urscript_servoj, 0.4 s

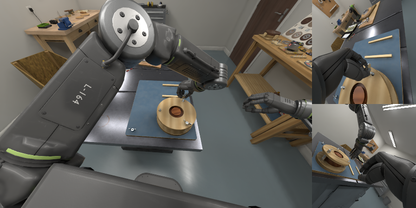R joints 123 93 -129 107 158 -50 -82, 441 -303 181, 24 52 -82, 35 74 58, 5, tips 13 31 104, 17 48 105, 3 49 105, -11 49 103, -23 51 92. L joints 119 -14 -127 78 100 -81 130, 520 -65 130, 1 0 -100, -67 -74 -1, 6, tips 12 -30 104, 19 -51 106, 3 -46 105, -10 -42 102, -23 -44 92. Torso joints 722. Base. Camera 128 11 516, 62 12 -78, 18 -98 0
servoj([2.1522, 1.6203, -2.2597, 1.8754, 2.7549, -0.8714, -1.4226]) # right
rq_move(239) # right
set_thumb([0.013, 0.031, 0.104]) # right
set_index([0.017, 0.048, 0.105]) # right
set_middle([0.003, 0.049, 0.105]) # right
set_ring([-0.011, 0.049, 0.103]) # right
set_little([-0.023, 0.051, 0.092]) # right
servoj([2.0764, -0.2476, -2.2109, 1.3651, 1.7429, -1.4070, 2.2716]) # left
rq_move(236) # left
set_thumb([0.012, -0.030, 0.104]) # left
set_index([0.019, -0.051, 0.106]) # left
set_middle([0.003, -0.046, 0.105]) # left
set_ring([-0.010, -0.042, 0.102]) # left
set_little([-0.023, -0.044, 0.092]) # left
set_torso([0.722])
set_base([0.000, 0.000, 0.0000])

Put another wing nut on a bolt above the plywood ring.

rq_move(238) # right
set_thumb([0.013, 0.030, 0.104]) # right
set_middle([0.004, 0.049, 0.105]) # right
servoj([2.0661, -0.2644, -2.2264, 1.3903, 1.7163, -1.3932, 2.3262]) # left
rq_move(255) # left
set_thumb([0.013, -0.042, 0.100]) # left
set_index([0.017, -0.042, 0.103]) # left
set_middle([0.004, -0.041, 0.102]) # left
